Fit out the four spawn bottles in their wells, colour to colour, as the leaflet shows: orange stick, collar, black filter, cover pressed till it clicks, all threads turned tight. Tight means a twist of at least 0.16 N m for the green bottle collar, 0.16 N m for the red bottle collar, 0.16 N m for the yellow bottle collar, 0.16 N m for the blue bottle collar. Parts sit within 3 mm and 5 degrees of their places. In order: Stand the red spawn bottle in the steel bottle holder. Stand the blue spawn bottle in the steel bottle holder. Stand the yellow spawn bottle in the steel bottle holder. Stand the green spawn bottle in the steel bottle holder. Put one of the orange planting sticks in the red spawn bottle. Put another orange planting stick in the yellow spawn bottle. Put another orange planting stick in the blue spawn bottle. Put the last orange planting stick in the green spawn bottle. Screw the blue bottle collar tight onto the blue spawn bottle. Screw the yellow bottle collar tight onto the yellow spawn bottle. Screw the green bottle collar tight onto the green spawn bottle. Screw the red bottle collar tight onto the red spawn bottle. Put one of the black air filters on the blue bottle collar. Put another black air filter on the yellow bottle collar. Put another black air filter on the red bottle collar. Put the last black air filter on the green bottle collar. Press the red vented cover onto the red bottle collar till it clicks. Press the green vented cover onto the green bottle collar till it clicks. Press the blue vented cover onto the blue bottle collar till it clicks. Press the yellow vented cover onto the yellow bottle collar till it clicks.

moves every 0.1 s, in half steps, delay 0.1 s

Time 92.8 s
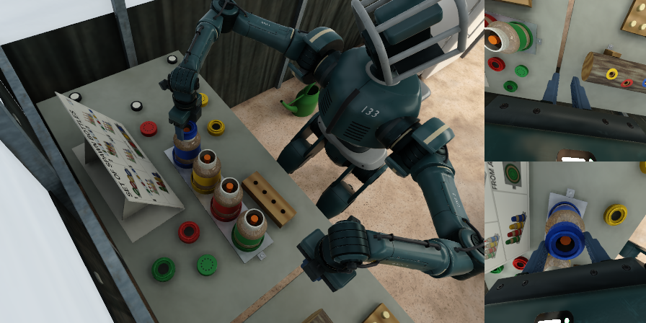C558 R477708403500600499562501578065e500653474 L560682289500600500561500421023e631650294

R502512501502614500500e500498498
R502512501502616500500e501494498
R502512501502616500500
R502512501502616500500
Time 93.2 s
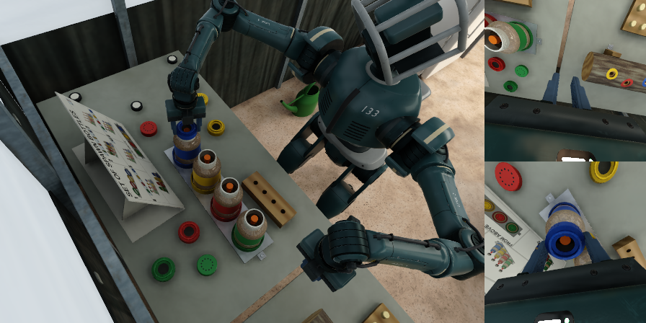C558 R477709402499600499599501514065e500652474 L560683289500600500561500421023e631650294

R502512501502616500500
R502512501502616500500e501490498
R503512503502614500500
R503512503502616500500
